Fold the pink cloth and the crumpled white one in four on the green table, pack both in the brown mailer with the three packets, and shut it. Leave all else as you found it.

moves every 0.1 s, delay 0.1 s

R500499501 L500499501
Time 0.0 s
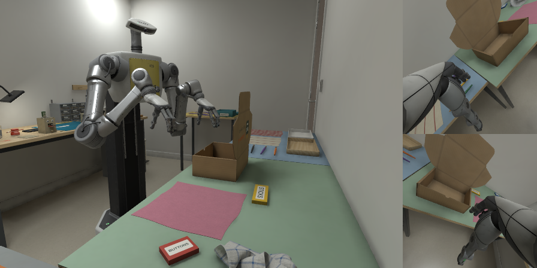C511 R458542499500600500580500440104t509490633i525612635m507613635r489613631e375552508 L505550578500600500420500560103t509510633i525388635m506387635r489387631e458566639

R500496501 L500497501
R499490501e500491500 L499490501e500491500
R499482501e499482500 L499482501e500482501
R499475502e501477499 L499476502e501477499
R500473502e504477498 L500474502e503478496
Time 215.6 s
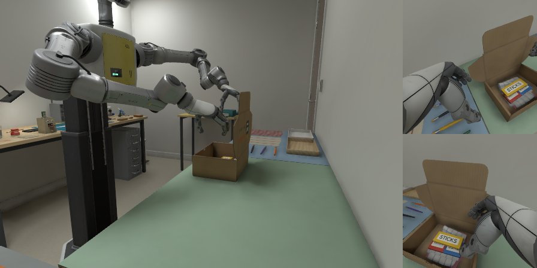C511 R509538472525584547593492465076t511505634i525596636m507597635r489596631e406492402 L535528550485593465409501542079t511495634i525399636m507401636r489401631e490451656

R478481453504499503500t502511500i500490500m500489500r500489500e466458478 L515492498486494506500t502490500i500510500m500511500r500511500
R479480454504500503500t502511500i500490500m500489500r500489500e468457482 L524491490487495505500t502490500i500511500m500511500r500511500
R490480454503500502500t502510500i500489500m500489500r500489500e481457488 L532490482492497503500t502490500i500511500m500511500r500511500
R505480458503500502500t501509501i500495500m500495500r500495500 L538490476t501491500i500510500m500511500r500510500
R526483470t500502500i500495500m500495500r500496500 L541491473t501492500i500510500m500505500r500505500
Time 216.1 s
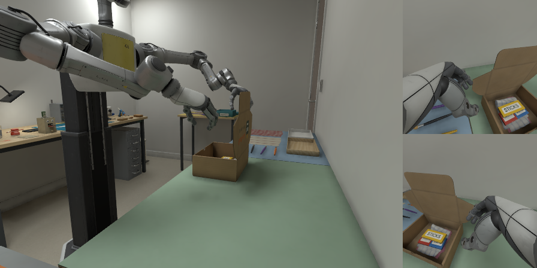C511 R501527447521582553594498465043t514521634i525580636m507580635r489579631e389470391 L548523544480582446406500534047t513480634i525415636m507418636r489418631e491454655

R544486484t500502500i500496500m500497500e519490502 L539491475t500498500i500505500m500504500r500504500e524485461
R552488492t500501500m500499500e549490511 L524493486t500498500i500505500
R549490495t500507499i500496499m500498499 Lt500493499i500505499m500504499
R529491499t500502500i500500499m500499500 Lt500499500i500502500m500501500
R508496502
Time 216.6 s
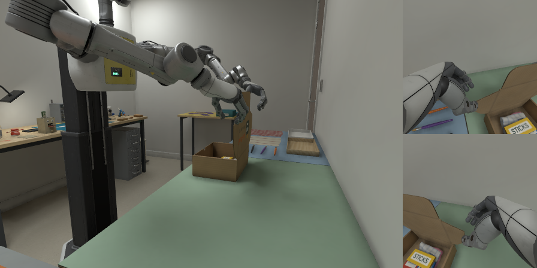C511 R523521439520581555594500466035t514525634i525575636m507577635r489576631e405459394 L561521535480582446406500534034t514474634i525424636m506424635r489424631e500448641

Ri500501500 L497498500i500499500
R498500500 Lt500501500
hold
hold
R499500502 L499500501
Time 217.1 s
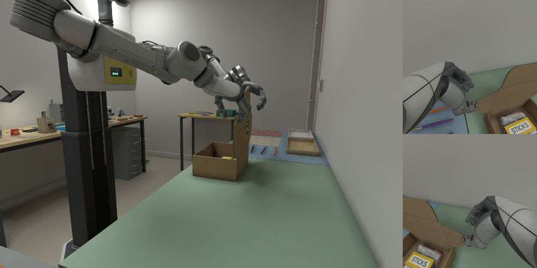C511 R525521439520582554594500465034t514526634i525575635m507576635r489576631e408459395 L561521536481582446406500534033t514474634i525424635m506425636r489424631e500449642

R499500502 L499501501
L499500501
R499500501
hold
hold
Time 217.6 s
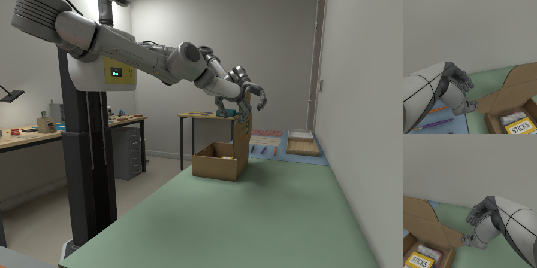C511 R526521439520582554594500465034t514526634i525575635m507576635r489576631e408460395 L561521536481582446406500534033t514474634i525424635m506425636r489424631e500449642

R501509507t501503500i500498500m500497500r500497500 L496509494t500497500i500502500m500504500r500503500
R503519514t501505500i500497500m500495500r500495500 L494519488t501495500i500504500m500506500r500504500
R505523516i500497500m500495500r500495500 L493524485r500504500
R505523516t501504500i500497500m500495500r500495500 L494523485t501496500i500504500m500506499r500504500
R504522516t501504500i500497500m500495500r500495500 L493522486t501497500i500504500m500506499r500504500
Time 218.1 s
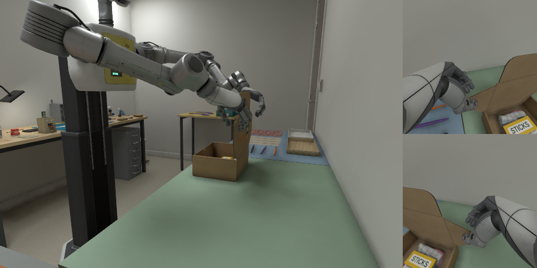C511 R528529444520582554594500465025t515530634i525572635m507571635r489571631e410467397 L559529531480582446406500534024t515470634i525428635m506430636r489428631e501457639

R503519515i500497500m500495500r500495500 L492520487t500497500i500504500m500505500r500504500
R501512510t501504500i500497500m500495500r500495500 L495512492t500497500i500504500m500504500r500504500
Rt501504500i500497500m500495500r500495500 L498503497t501497500i500504500m500504500r500504500
R499499500i500496500m500495500r500495500 L498499500t501496500i500504500m500505500r500504500
Rt501504500m500495500r500495500 L498499501i500505500m500504500r500504500
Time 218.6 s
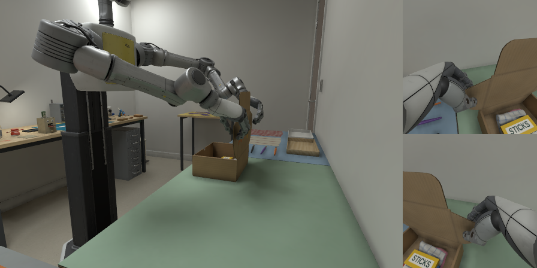C511 R529537450520582554594500465013t516536634i525568635m507563635r489564631e413476400 L557537526481582446406500534013t516465634i525434635m506438635r489434631e502467636

Rt501504500i500496500m500495500r500495500 Lt501496500i500505500m500505500r500505500
Ri500496500m500495499r500495500 Lt501496500i500505500m500505500r500505500
Rt501504500i500496500m500495499r500495500 Li500505500r500505500
R499499501500501500500t501504500i500496500m500499500 L498499500500499500500t501496500i500505500r500505500
R497499502500507500500t500499500i500496500 L497500500500493500500t500499500i500502500m500501500r500505500
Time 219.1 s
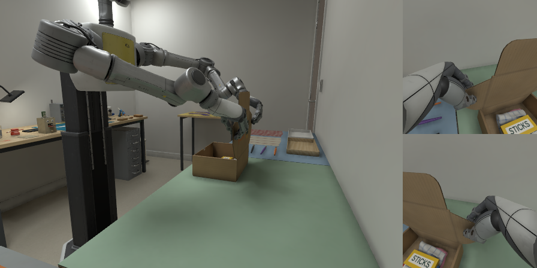C511 R529536449520582554594500465003t517540634i525562635m507557635r489557632e413476400 L557536526481582446406500534002t517461634i525441636m507444636r489441631e502467636

R495499502500513500500i500496500r500499499e496520503 L495500501500487500500t501491497i499504498m500503498r500506500
R495499503500516500500i500496500e496522504 L494499502500484500500t502482493i498508496m499506497r500503499
R495500504500517500500t500502499e499523507 L494499501500483500500t503475489i498511494m499508495r500504498
R495500504500517500500t501512497i499497498m500497498r500498499 L494499501500482500500t502476490i498509496m499507496r500506497
R494499504500517500500t502521493i498493496m499494497r500496498 L494499500499482500500t502476490m500508496r500506497
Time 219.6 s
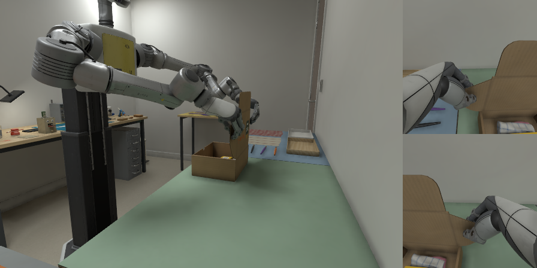C511 R528536450533582547582500442002t517538634i525556635m507557636r489558632e410485401 L556537527495582443400500509000t517459634i524445634m506444635r489443632e499477638

R494499505500517500500t503527489i498490495m499492496r500495498 L493499500499483500500t502477490e500515491
R494500505500518500500t503525490r500494497 L492499500500483500500t502476490i499509496e501512489
R493500506500518500500t502524490 L491500500500483500500t502477490r500505498e501514487
R493500506500517500500t502524490 L491500499500482500500t502477490e502514484
R493500507500517500500t502524490 L490500499500482500500t502477490
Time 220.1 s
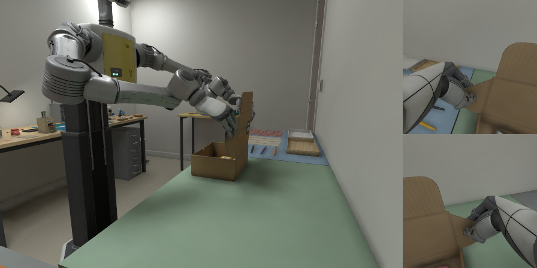C511 R525536452547582533559500419000t517541634i524555634m506557635r489558632e412495406 L553536527514582444403500477000t517459634i524445634m507444635r489443632e498485635

R494500508500517500500t502524490 L490500498500483500500t502477490r500506497
R494500509500517500500t502524490 L489500497500483501500t502477490
R494500511500517500500t502524490e519513519 L489500496500482501500t502477490
R494500514501517501500t502524490r500495498e521513522 L487500493500482500500t501477490r500505498
R495500517501516501500t502524490m500492496e522514525 L486500490500484500500t501477490
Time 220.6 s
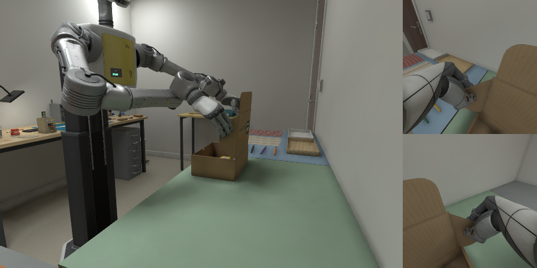C511 R523536455555582517530499405000t517542634i524555634m506556635r489558631e418503415 L548536526531582452416500446000t517459634i524445634m507444635r489443631e499493625

R497500520500512500500t501523490e520511524 L486500487500489500500t501477491
R499500520500507500500t501523490i498489495 L487500486500494500500t501478491m499508496
R500500514t501522491i498487494 L491500490500497500500t501478491i498512495r500501499
Rt501521491i498487494 Lt501479491i498514494m499507497
R501500505t501521491i498487495m499494497 Lt501479491
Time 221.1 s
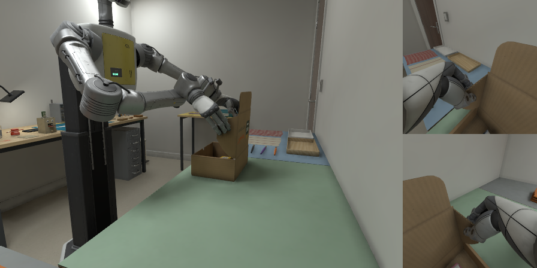C511 R521536462557582508514500401000t517543634i525559635m507555635r489553630e426508424 L543536521539582457425501434000t517457633i524442635m506445635r489448629e499499613

Rt501521491 L498500497t500479491r500499501
Rt501521491 Lt500479491
Rt500515494i498490496m500496498 Lt500485494i499510496m500504498
R500499502t500504499i499497499m500499500 L499499499t500496498i500503499m500501499r500501499
R500499501t500499500i500501500m500501500 L500499500t500501500i500499500m500499500r500500499
R499499503500497500500r500501500 L498499499500503501500
